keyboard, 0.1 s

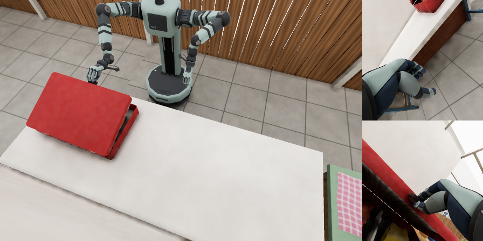R -529 877 754, -29 47 -83, -17 -88 -44, 5, tips 13 28 105, 17 44 106, 4 45 105, -11 45 102. L 32 1038 898, -1 100 0, 27 0 96, 44, tips 13 -11 104, 18 -68 105, 3 -68 105, -10 -68 102. Base. Camera 1082, 0 87 48, 100 0 0

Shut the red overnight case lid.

R> d1 f10 w3 k1 j1 x5 L> x1
